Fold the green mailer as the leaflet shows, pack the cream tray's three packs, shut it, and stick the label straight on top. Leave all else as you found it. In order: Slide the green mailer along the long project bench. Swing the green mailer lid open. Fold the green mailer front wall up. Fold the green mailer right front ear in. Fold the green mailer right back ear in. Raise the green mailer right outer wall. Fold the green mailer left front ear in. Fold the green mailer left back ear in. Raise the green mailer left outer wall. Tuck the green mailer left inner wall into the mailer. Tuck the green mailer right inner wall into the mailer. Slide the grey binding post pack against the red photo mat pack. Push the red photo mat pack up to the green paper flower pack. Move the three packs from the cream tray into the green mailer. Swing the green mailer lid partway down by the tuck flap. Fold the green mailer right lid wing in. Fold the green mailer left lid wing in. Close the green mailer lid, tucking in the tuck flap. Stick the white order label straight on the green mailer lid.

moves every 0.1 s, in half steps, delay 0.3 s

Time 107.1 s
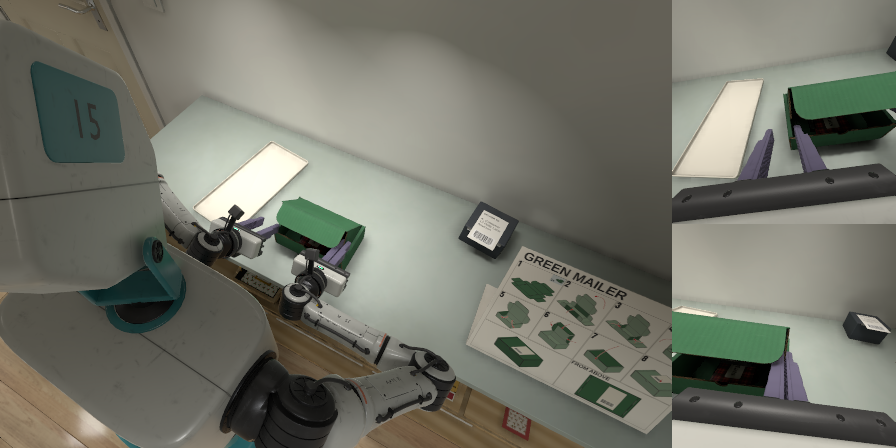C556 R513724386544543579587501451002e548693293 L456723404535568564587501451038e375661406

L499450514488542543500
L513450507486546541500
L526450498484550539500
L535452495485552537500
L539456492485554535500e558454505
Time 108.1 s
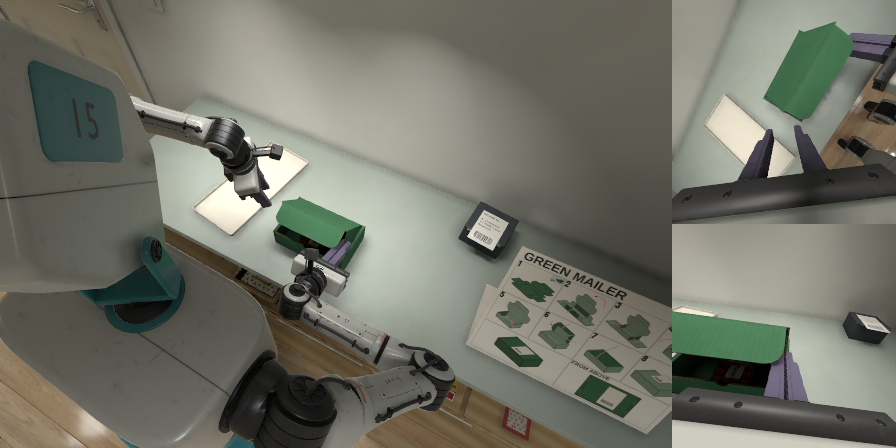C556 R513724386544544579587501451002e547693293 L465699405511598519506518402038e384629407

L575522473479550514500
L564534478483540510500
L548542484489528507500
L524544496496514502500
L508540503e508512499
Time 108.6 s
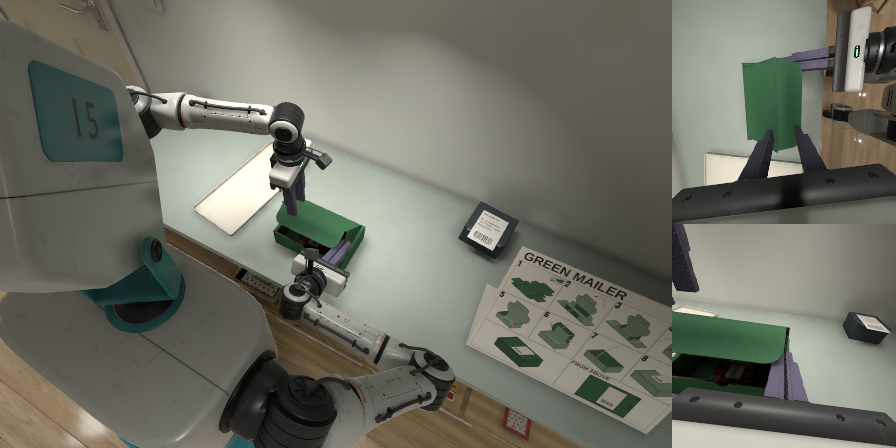C556 R513724386544544579587501451002e547693293 L485702397498600496458495410038e411634404

L502524504500500498500e496506502
hold
hold
hold
hold
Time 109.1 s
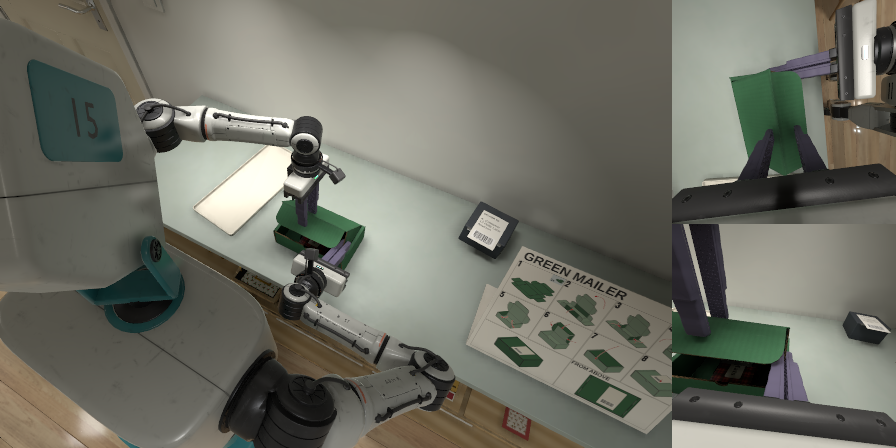C556 R513724385544544579587501451002e547693293 L488710397497600494452493413038e415638403

hold
R500502500500500502540
R500502500500500502540
R502502500500500500540
R502502500500500500540
R500500502500500502528
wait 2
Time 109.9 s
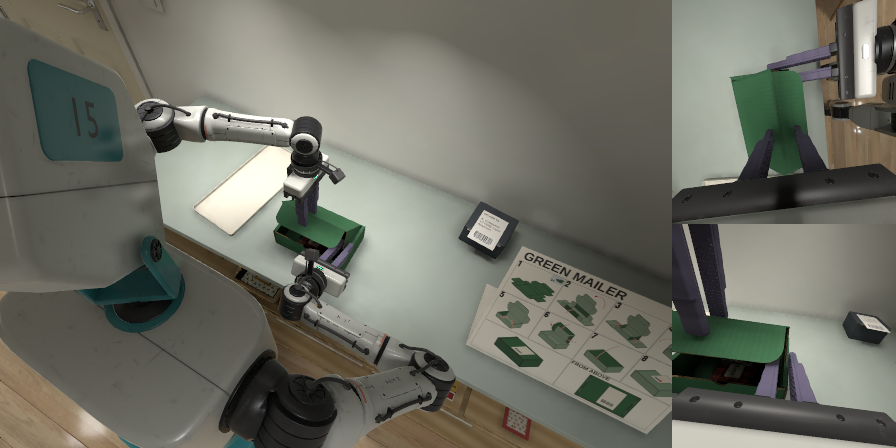C556 R514724385544543579587501451038e548693292 L488710397497600494452493413038e415638403

R500498500
R495498489496500502500
R485500470485498507500
R478500460479498510500
R478500456477498510500e503494508
R506498452475500512500e523480488
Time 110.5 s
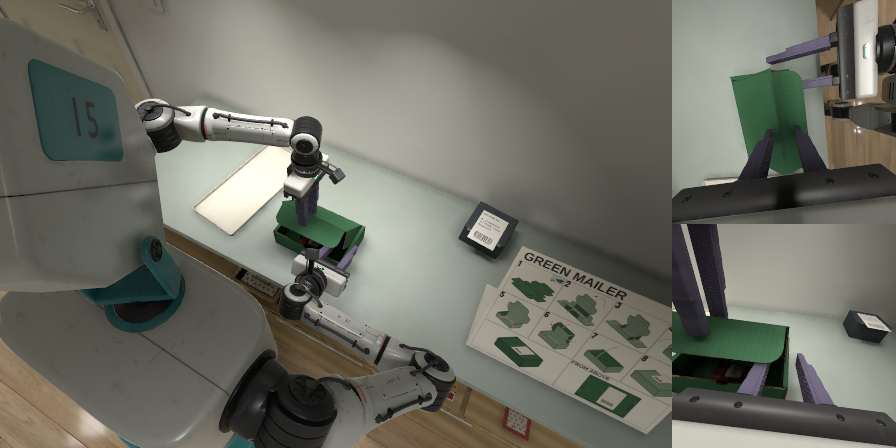C556 R512724384543547577587501451044e548693292 L488710397497600494452493413038e415638403

R559490443473500514500e553450447
R592486460470496521500e570424418
R592486502469488531500e553434421
R581488542472484540500e528456454
R566492570474484546500e513472507
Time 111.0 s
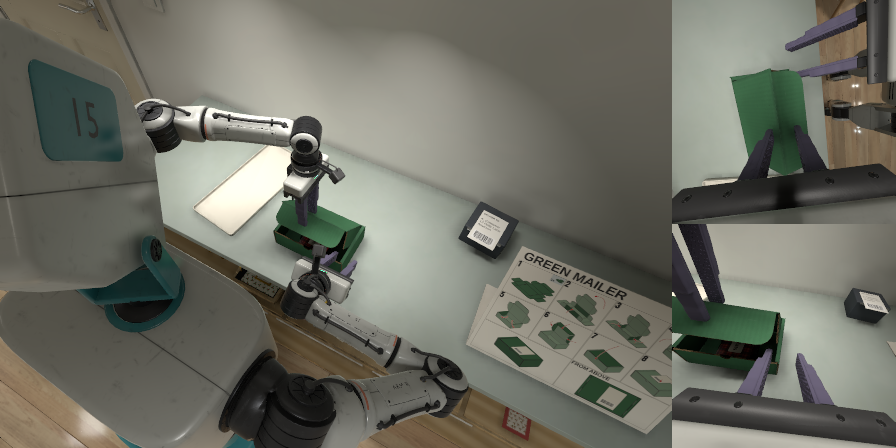C556 R518723370534569564588500453044e558683282 L488710397497600494452493413038e415638403

R550492585478486546500
R534494587482488541500
R522498584483490535500
R488506587485492529500
R449516594490494523500
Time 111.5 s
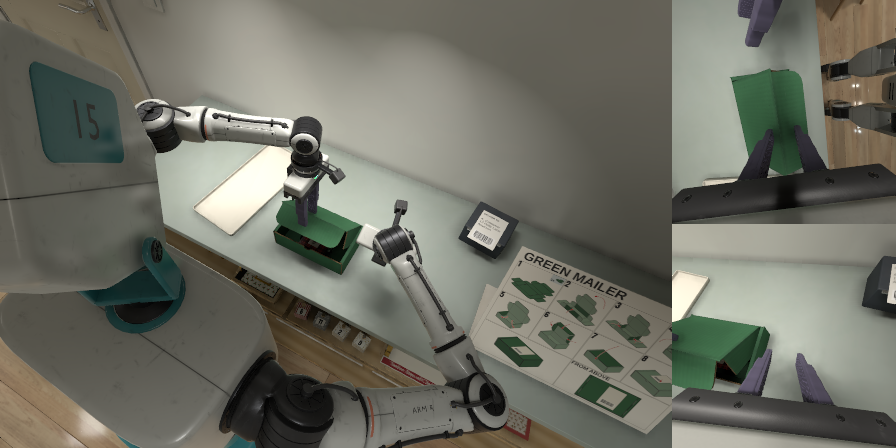C556 R537720386495588546589525462044e561675287 L488710397497600494452493413038e415638403

R427526596490496519500
R421530593491498515500
R412540578495500512500
R406552562497500506500
R416554541498500502500
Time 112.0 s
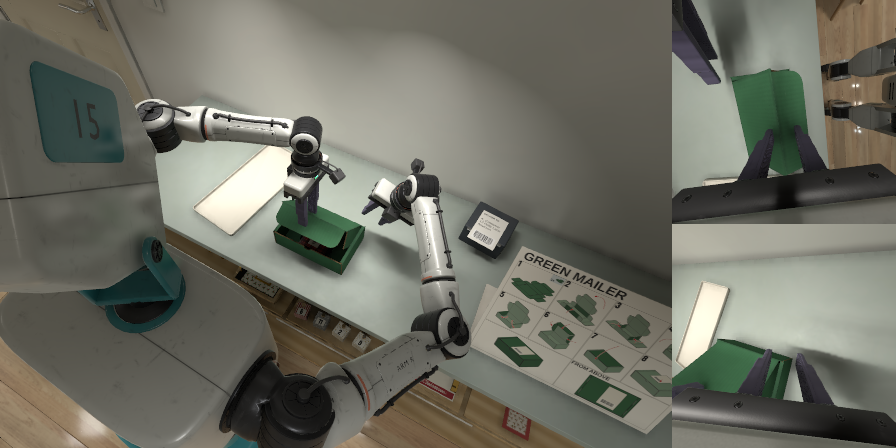C556 R528723412469588534582543464044e546674317 L488710397497600494452493413038e415638403

R430550522498500500500
R454546498e484518501 L498510498506500497500
R474536482 L497520494515500493500
R490522483 L497524494519500490500
L498526496519500490500
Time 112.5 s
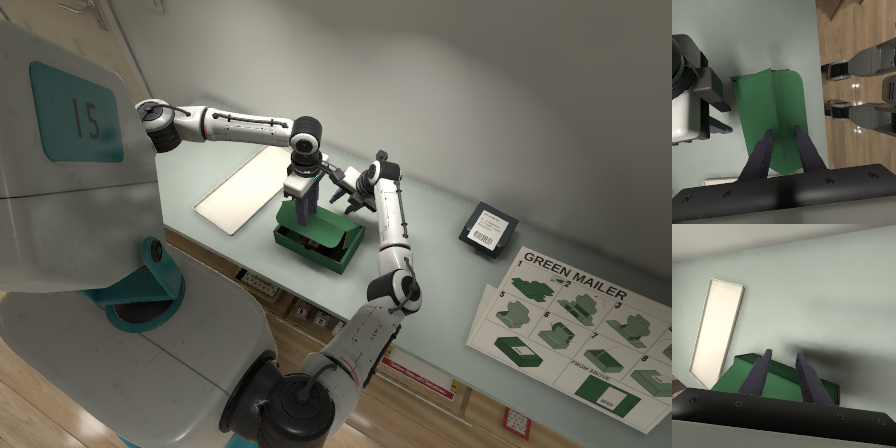C556 R506735424463588532580547463044e532677328 L488710397497600495452494413038e414638403

L498524498519500490500
L498522500519500490500
L498518500519500488500
L500514502519500488500
L502510504521500490500
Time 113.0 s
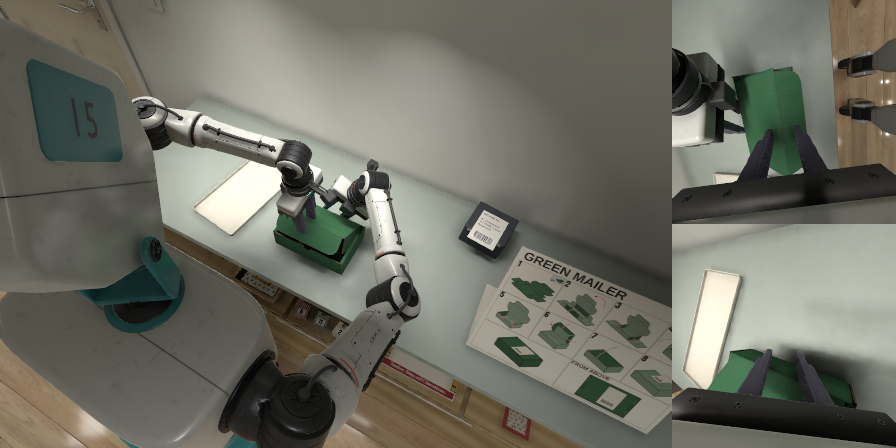C556 R504739422464588532580547463044e533679325 L487716395507599513452515413039e410638405

L502510504521498490500e504494498
L500514500521498490500e504494498
L496518498521500490500
L496522496519500490500
L497524494517500490500
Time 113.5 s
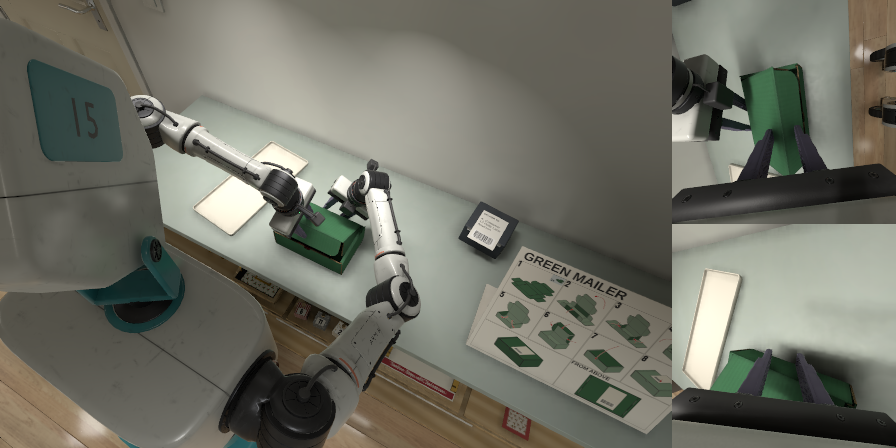C556 R504739422464588532580546463044e533679325 L487719395517593532455536418039e410637405

L497524494513500493500
L495528491506500499500
L495528491500500502500
hold
L495526491
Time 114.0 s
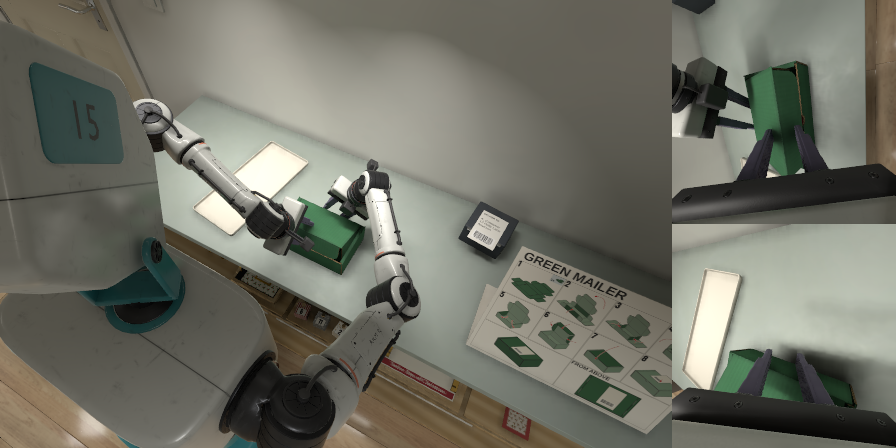C556 R504739422464588532580546463044e533679326 L486723394526584547460554426041e413640404

hold
L495526491491500505490
L496518496489500507500
L498508498485502509500
L500500502483500510500
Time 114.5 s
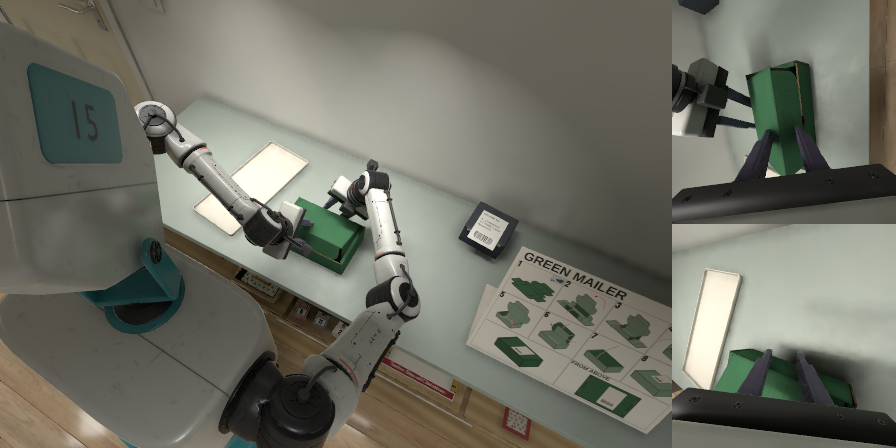C556 R504739422464588532580546463044e533679325 L486723394527583549461556427043e413640404

L503490506485500509497
L505486509
L503496506500500498500
L502506504504500496500
L502506502504500496500
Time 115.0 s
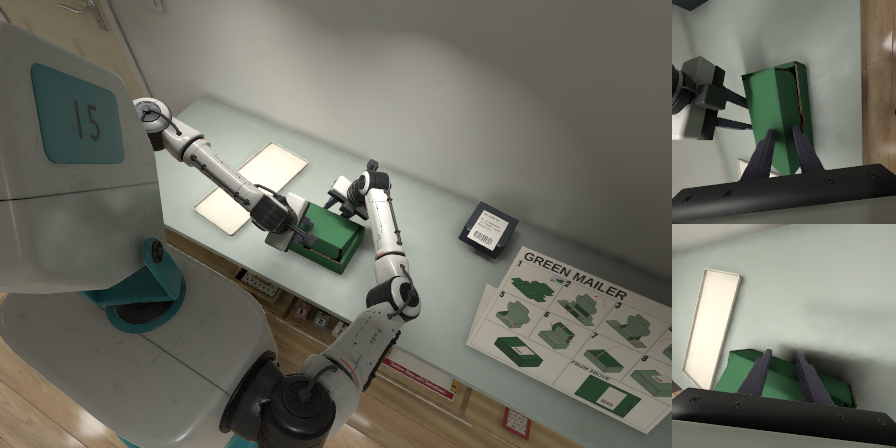C556 R504739422464588532580546463044e533679325 L487722395522589540457546422034e411638404

hold
hold
R500500500 L500500500
hold
hold
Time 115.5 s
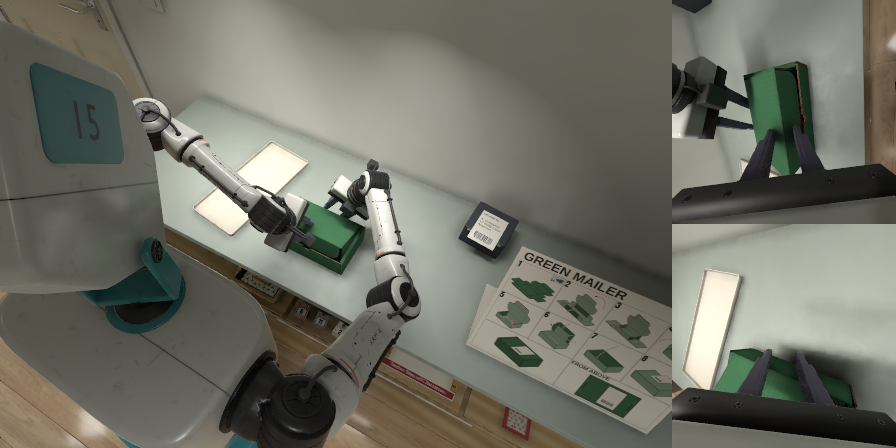C556 R505739422464588532580546463044e533679325 L487722395524587542458549423035e411639405

hold
hold
L502510502504500498500
L502518500508500497500
L499522494506500497500
L499520492
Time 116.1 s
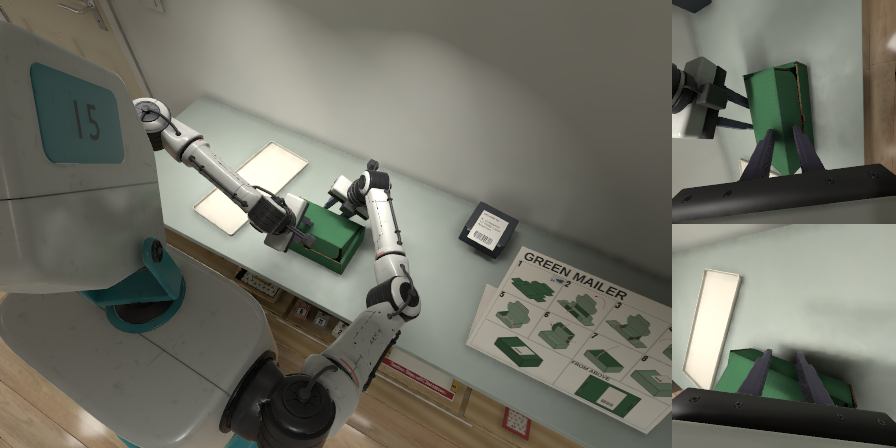C556 R505739422464588532580546463044e533679325 L487723395524587543458550424035e411639404

L499514494
L500508496500500500500
hold
hold
hold
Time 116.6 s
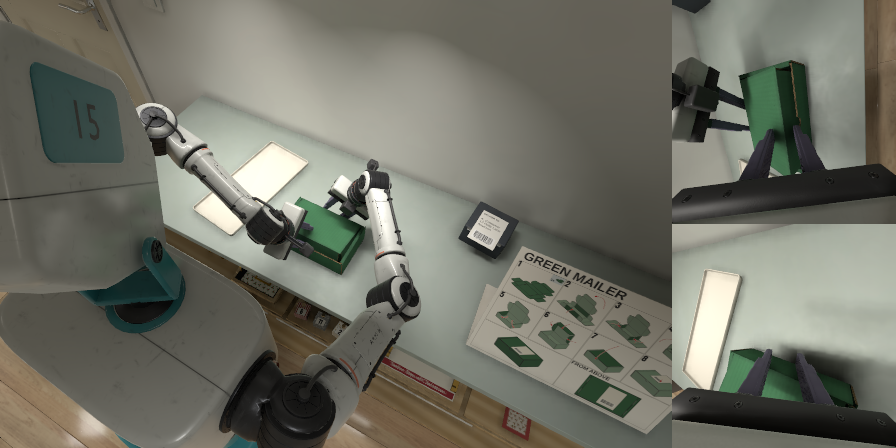C556 R504739422464588532580546463044e533679325 L486726394526585546459553426036e413642404

L497504492496500502535
L493508485491500505500
L490510483489500507500
L491510485487500507500
L493512489481500508500
L495518491475500512500
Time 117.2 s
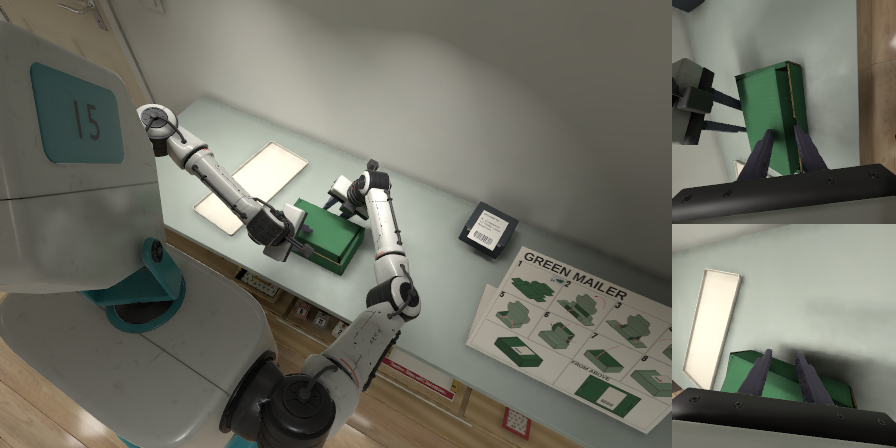C556 R504739422464588532580546463044e533679325 L485728391523588542457548423062e413643404

L497528494475500514500
R504494502 L498536496479500512500
R519460510502506500500 L498524498
R539426514504514502500 L500504500496498502500
R562420498508528505500 L500472504498492500500
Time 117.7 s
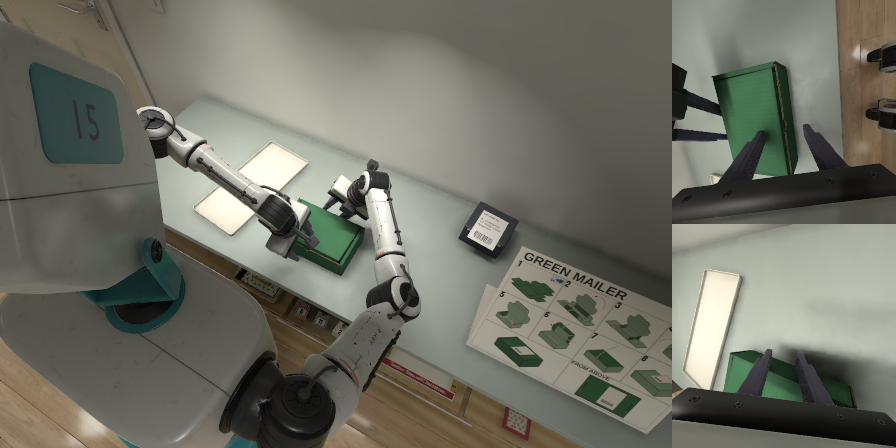C556 R505739422464588532580546463044e533679326 L484733389513596524454527416071e411646405

R581436473509540507500 L499446510498484498500
R600462457513552507500 L499452516496470496500e492470501
R613486452515558509500e564526389 L498474522492458495500
R617498448515560509500e550520388 L498484526492452495500
R619496449517560510500e538516393 L498486526492452495500
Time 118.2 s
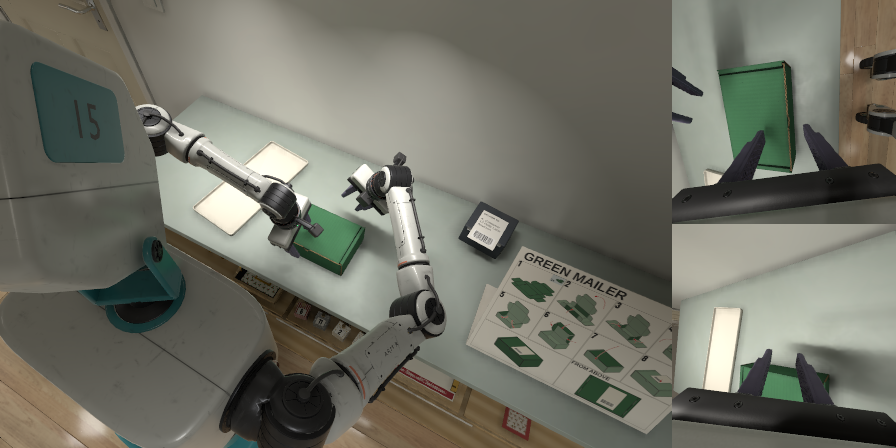C556 R524721418474583549563553444044e548679312 L483726391511597522466525409071e409642405

R619498447517560510500 L496486524492454495500
R622496445515562509500 L498484524493454493500
R620496445515562509500 L498484524493452493500
R620496445515560507500 L498486524493452493500
R622498443515560507500 L498486524492452495500
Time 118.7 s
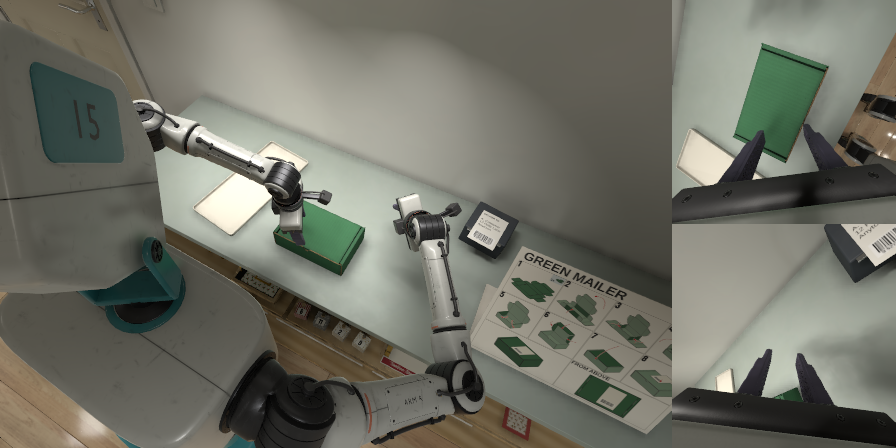C556 R557720403502572569519567429044e557683283 L483722398507598519511518402071e407641406

R622498441515562509500e498506452 L498484524492454495500
R620498439515562509500e497506462 L500484524495454493500
R612496442515558507500e494510475 L498484526495452493500
R570498462510536503500 L498484526492452495500
R523500488 L498484524492454495500
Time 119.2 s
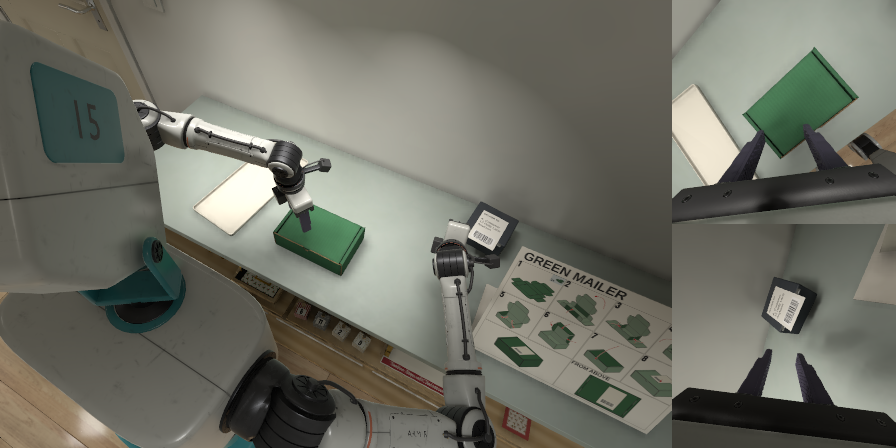C556 R591719387538564567473577442044e557685267 L482717404505599514555509417071e405641406

L498486524493454493500
L500486522493456493500
L499492512496474498500
L500496504500492500500
hold
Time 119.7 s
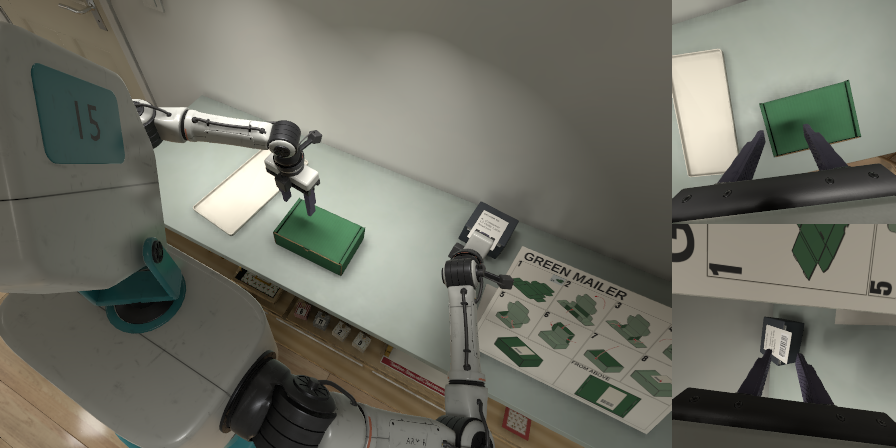C556 R600719382547561564464579451044e557686266 L482713411505599509586500449071e403641407

hold
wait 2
R507518507519502486486
R515532515539502473500
R516534524537500473500
R520528528528498478500
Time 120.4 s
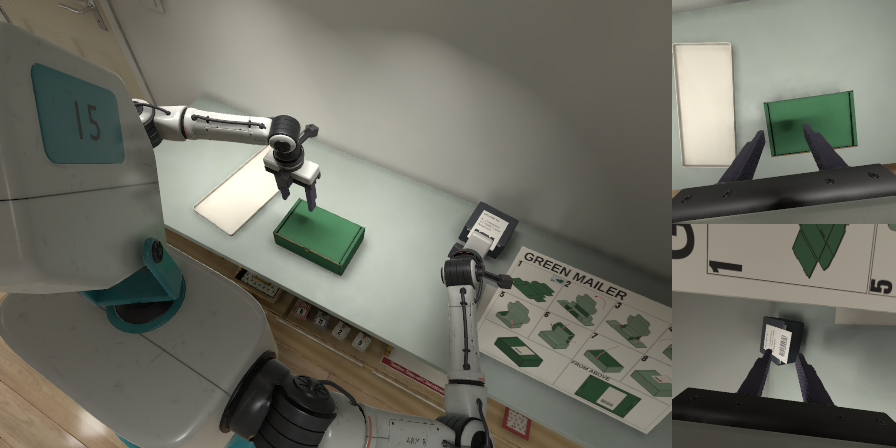C556 R600718383549559565465581453044e555689264 L482712412505599509588500452071e404641407

R523524534519500486500
R525518534511500491500
R516508522507500495500
R503502506
hold
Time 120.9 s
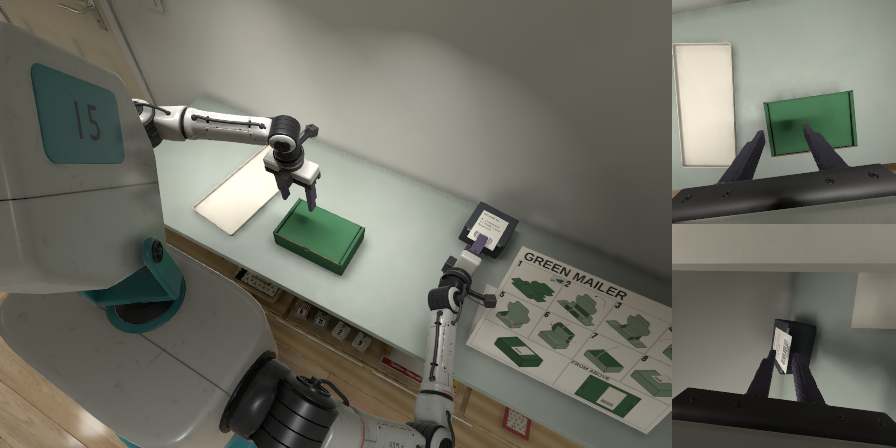C556 R606727390557530577482596476030e543703269 L482712412505599509588500452071e403641407

hold
R502500500500500500470
R500498500
R500496500
hold
R500498502
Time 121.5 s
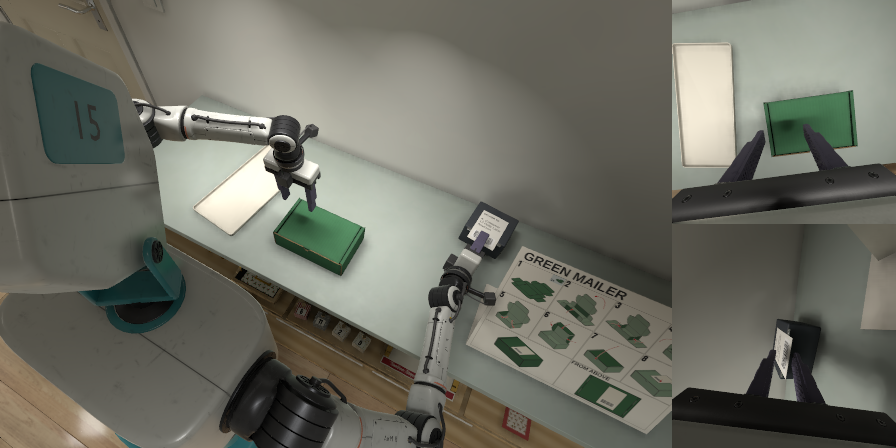C556 R607728392557527577484596478030e542704270 L482712412505599509588500452071e404641407

R500498500
R500498500
R500496500
R498482498
R494466495e519482488
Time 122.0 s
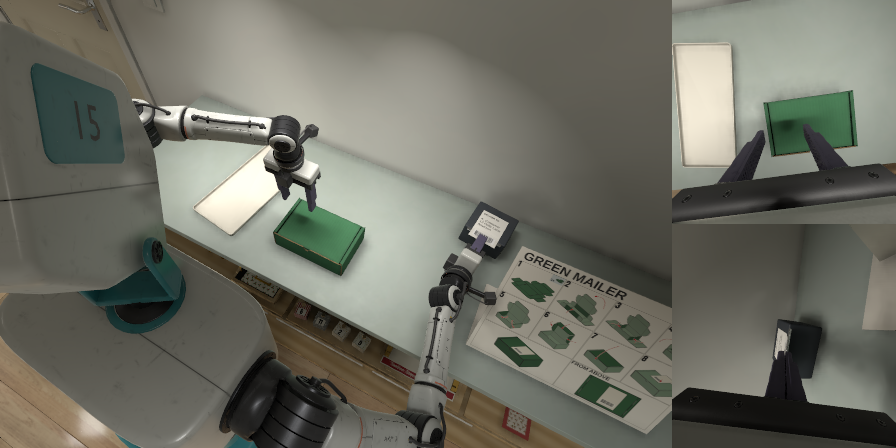C556 R607727392557527577484596478000e542704270 L482712412505599509588500452071e404641407

R489456485
R482448480
R465446485
R446446493
R426456499500498500500e497500490
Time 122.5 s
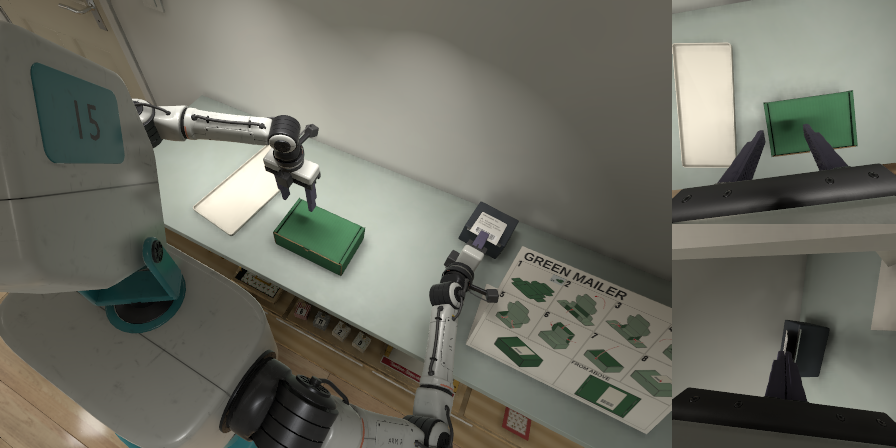C556 R605719390557527577484596478000e546700265 L482712412505599509588500452071e404641407

R409472506500496500500e488510495
R399488507500496500500e474526504
R397498509500496500500e465534507
R397504509500496500500e461534510 L500500500
R399506507500496500500e457534512
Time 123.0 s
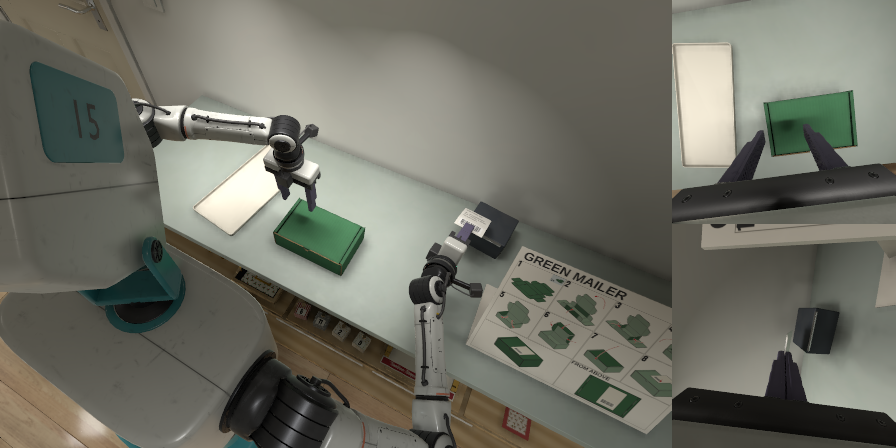C556 R586708389556527578484596478000e543702262 L482712412505599509588500452071e404641407

R397506507500496500500e453534514
R397504509e450534518
R397506509500496500500e448532519
R399506507500496500500e446530517
R399506507500496500500e444526519
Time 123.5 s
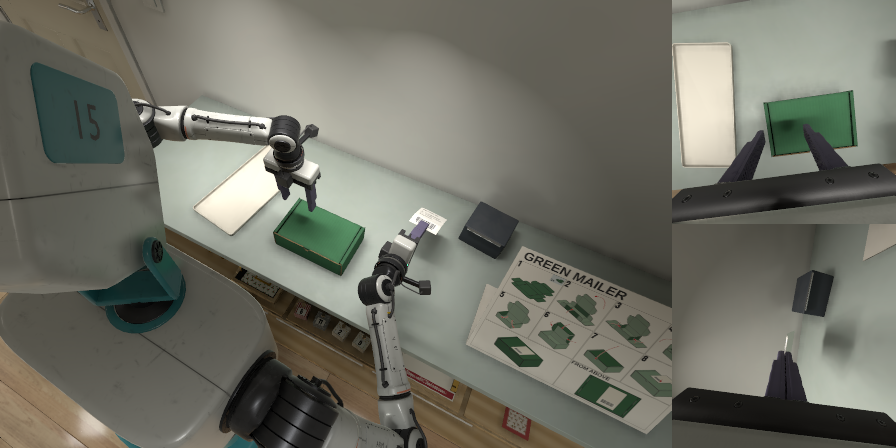C556 R557708391553528580485596477000e531712266 L482713412505599509588500452071e404641407

R397506507500496500500e442524521
R397504507500496500500e440522521
R397504507500496500500e438518520
R397506507500496500500e436516520
R399508507500496500500e438512518
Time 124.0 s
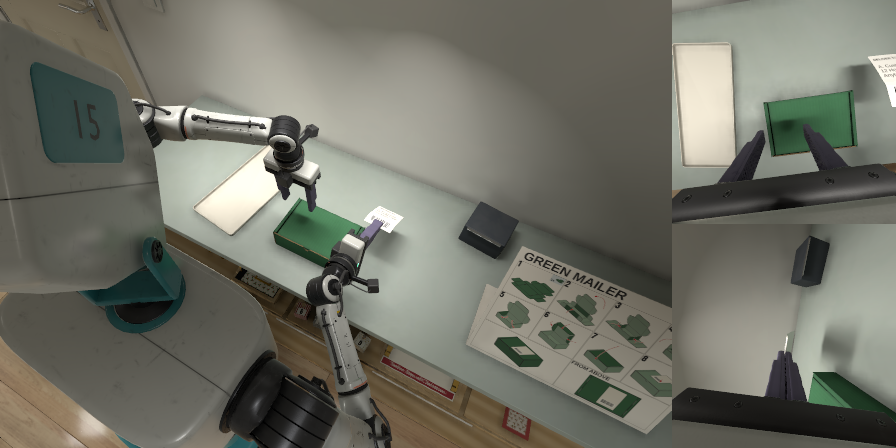C556 R528710393550527582486596476000e514719272 L482713412505599509588500452071e404641407

R405520507e460506518
R419530507500496500500e494498526
R453522504e508496519
Re507498507
hold
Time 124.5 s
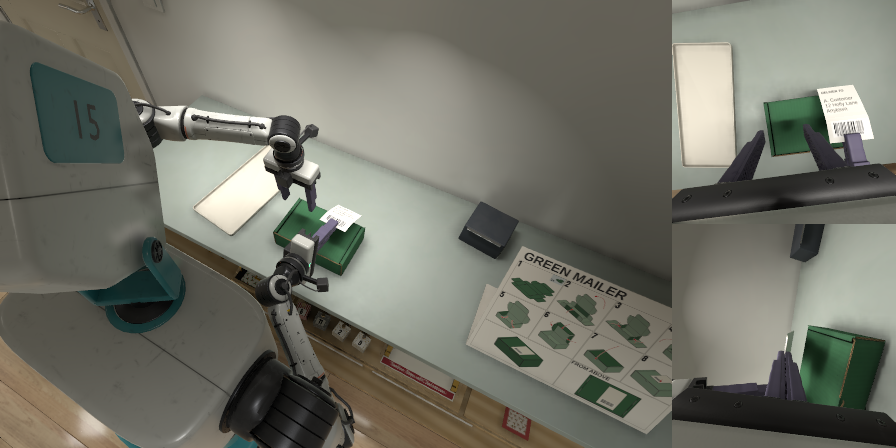C556 R500713394548527583487596476000e502722278 L482712412505599509588500452071e404641407

hold
hold
hold
hold
R502500500
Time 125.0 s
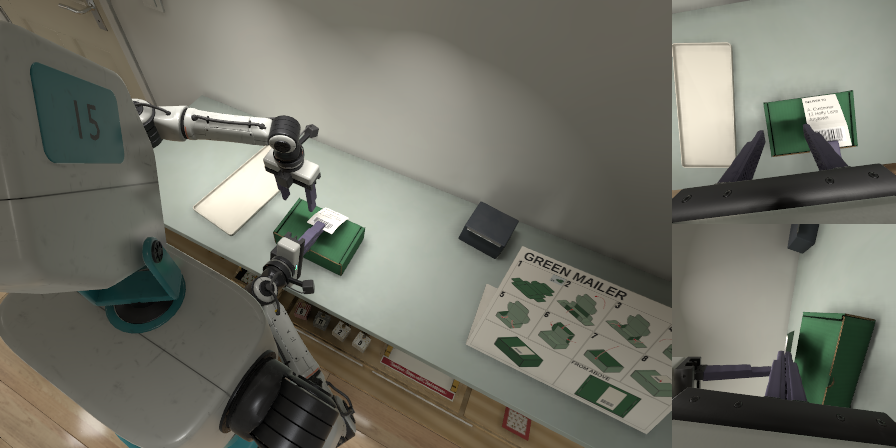C556 R497715395547527584487596476000e503721278 L482713412505599509588500452071e404641407

hold
hold
hold
R498510496 L500500500500500500460
R495520491 L506502499
R493522489e507500491 L537512495e537500491
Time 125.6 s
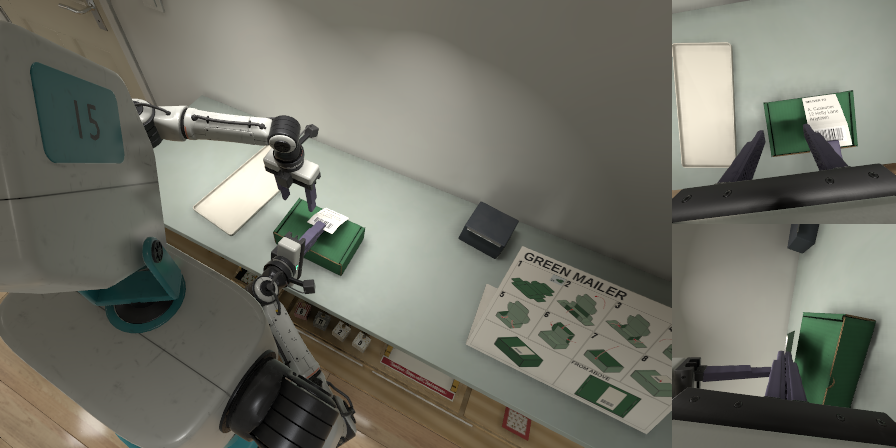C556 R497715395547528584487596476000e503721278 L482713412505599509588500452071e404641407

R495522489e514498495 L569522490
R497524490498500502500e509498495 L583526488
R495526489493500505500 L581528487
R493526491485500509500 L563534492500502498500
R496524496481500510500 L541540496
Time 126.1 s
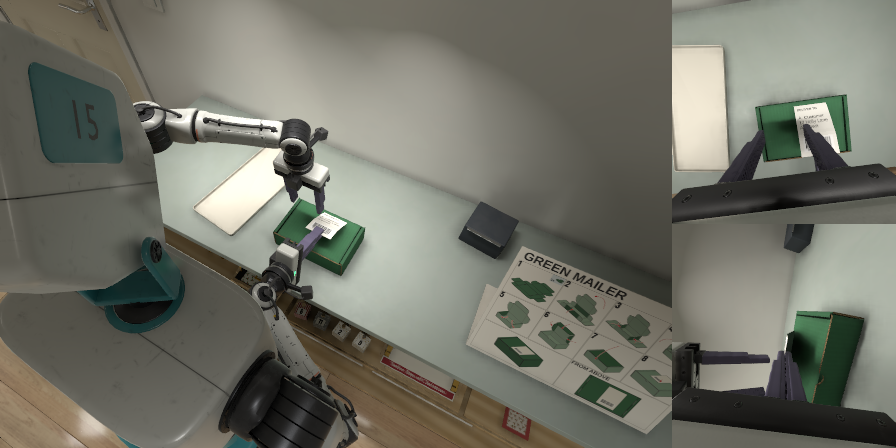C556 R496720393547528584487596476000e505721276 L492716410504600509588501452071e417643403

R498524498477500512500 L520546498
R500520498477500514500 L508548499
R498512500485500509500 L500542500
R498504500494500503500 L500532502
L500516502
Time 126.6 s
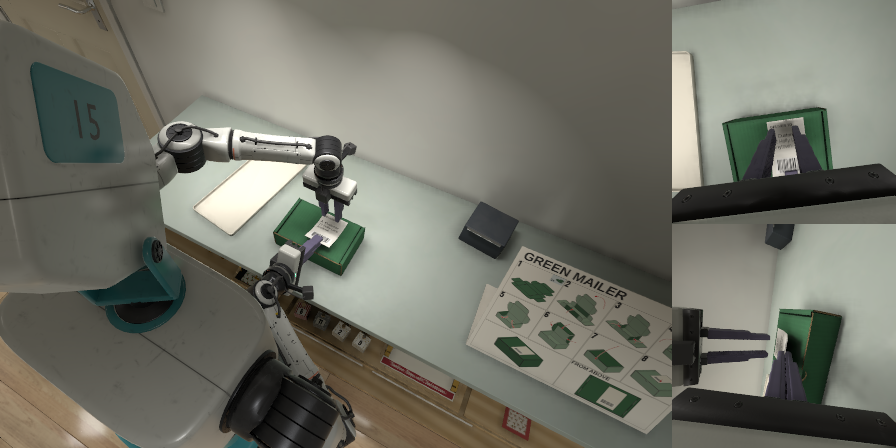C556 R495727391544545578478589460000e502722278 L505727408504600508587500451031e427650397

hold
hold
R500498500502500498514
hold
R500498500500500500500
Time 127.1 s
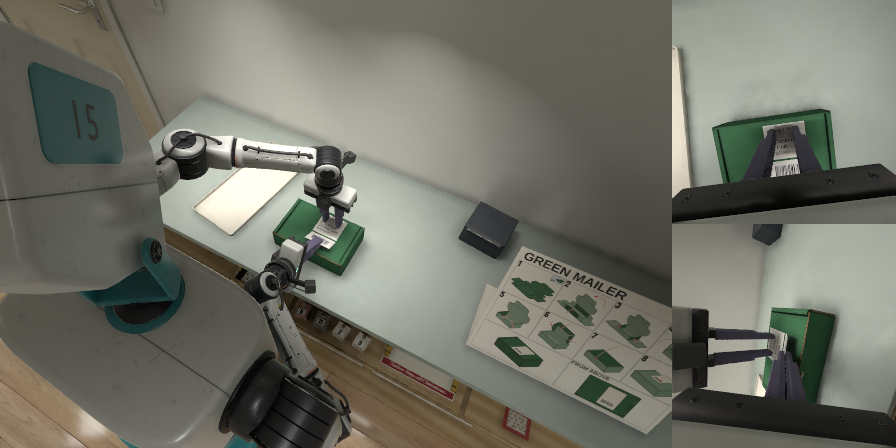C556 R495728391542550575475586456000e501721279 L505731408505600509587500451031e427652397

hold
hold
R500502498
Re515498507
Re531494517
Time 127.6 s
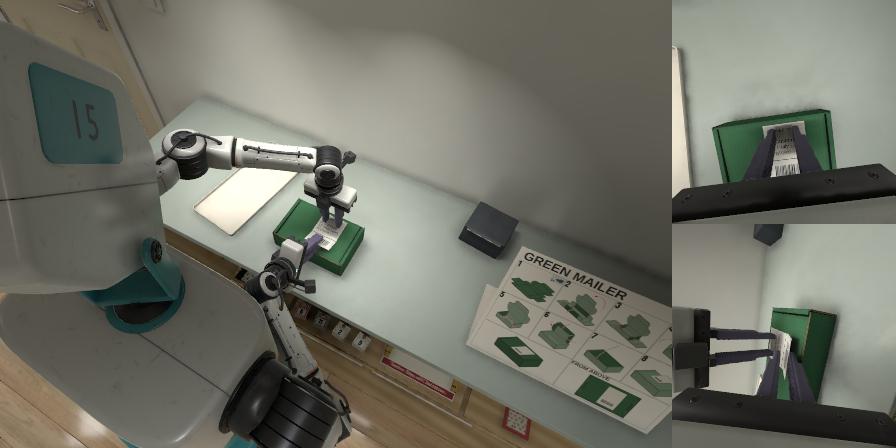C556 R495728391542550576475587457014e501722279 L505731408505599509587500451031e427652397

Re536490521
R502500502e530490519
R502494502e515494513
R495484491e502498504 L496504498
R481472468e495502493 L493490491
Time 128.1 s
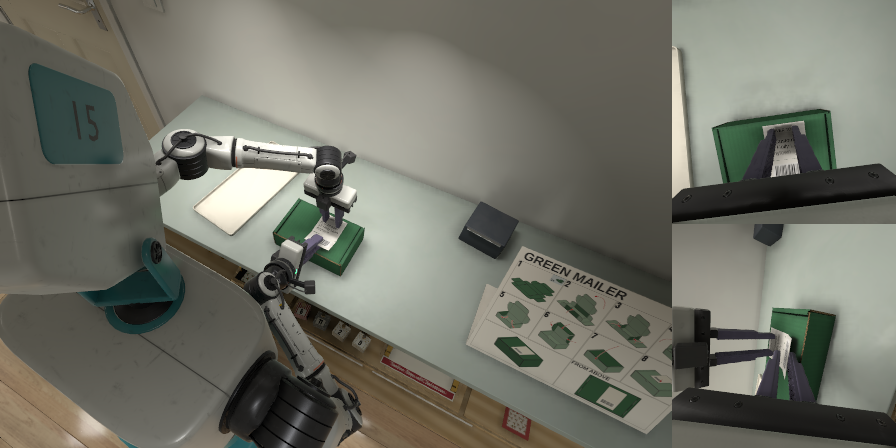C556 R495728391542550576476587457014e508720283 L505731408505599509587500451031e427652397

R490470451496500500500e511500489 L486480479
R535482451488498503500e540492482 L479484462
R576492457482496504500e561486473 L480502458
R590496458480496504500e565482470 L488522479e492502503
R590496460478496504500e565478472 L497528494
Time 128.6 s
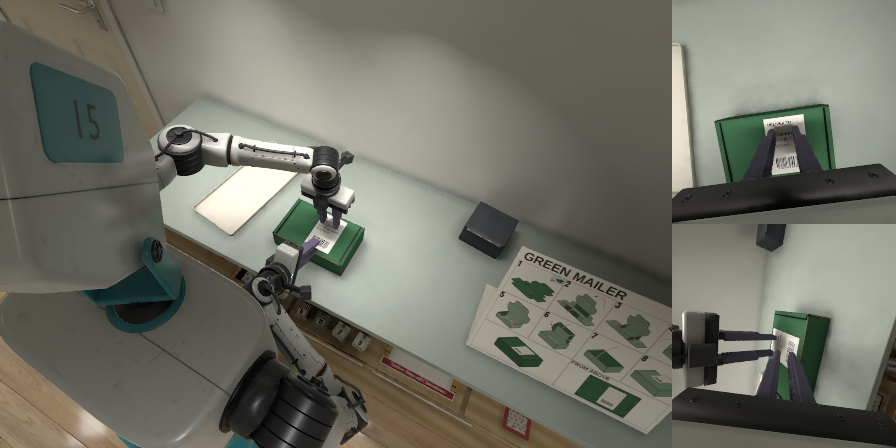C556 R496722382541553574475584453014e512719281 L502728403505599509587500451031e424650399

R588496460478496504500e563472472 L500516500
R574498465482496504500e553474475 L498504496
R540500482 L495488491
L490478479
L479484462
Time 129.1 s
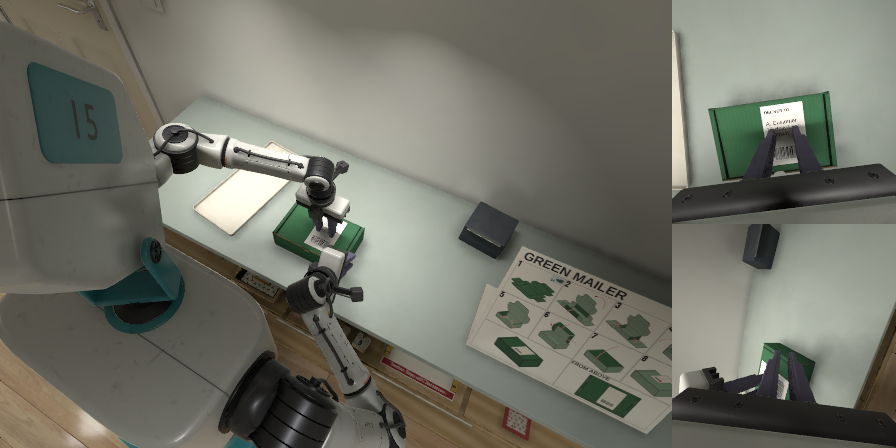C556 R519721371535569564474572436014e529713272 L500731400505599509587500451031e423650400

L476504458
L486524477
L497528494
L500516500
L502504500
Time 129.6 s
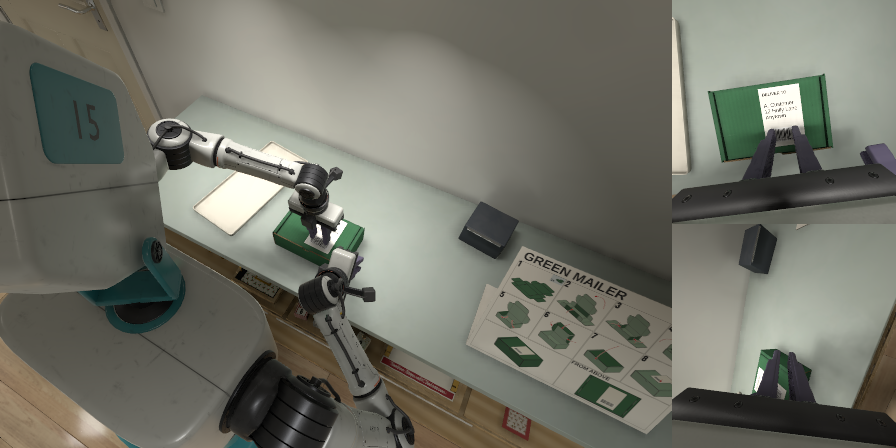C556 R520721370535569563474572435014e530712272 L496731393505599509587500451031e420650401

L502486500
L495468506
L478456518e473468514
L463454531
L452454540
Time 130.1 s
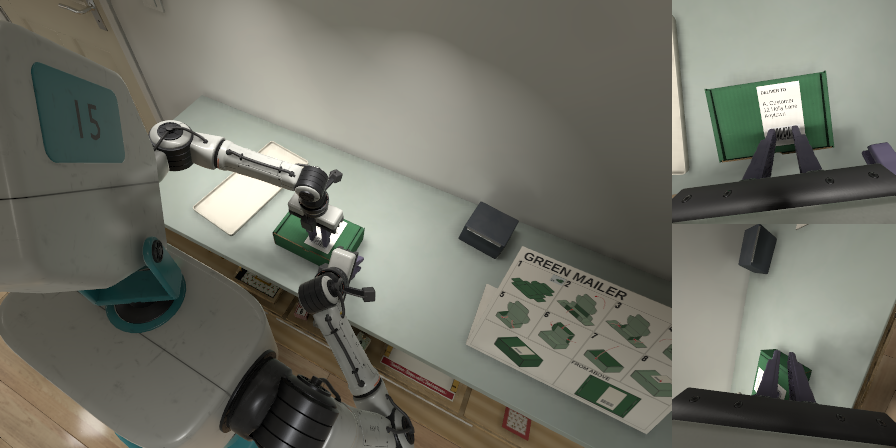C556 R520721370535569563474572435014e530712272 L495728393505599509587500451031e419649401

L446454543
L446452545
L452462538
L476480522
hold
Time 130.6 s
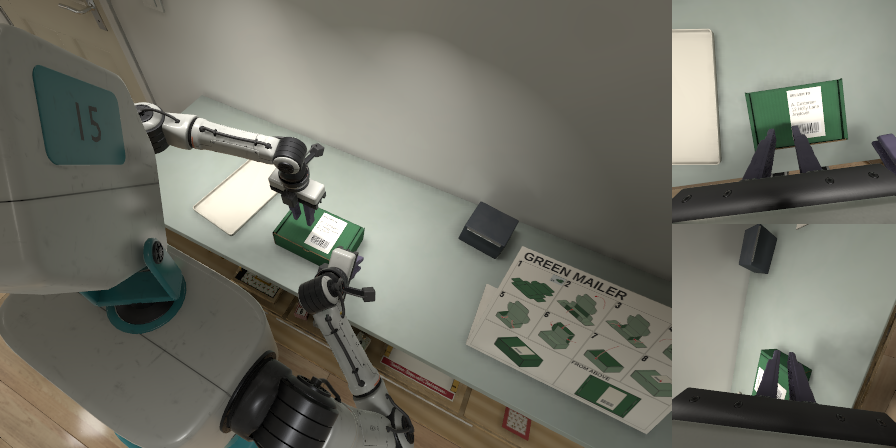C556 R520721370535569563474572436014e530713272 L482715404505599509587500451031e404642406

hold
hold
hold
R526490496500500500540 L466484501502500500540
R555480491500500500540e532476477 L431468504502500498540e429478508
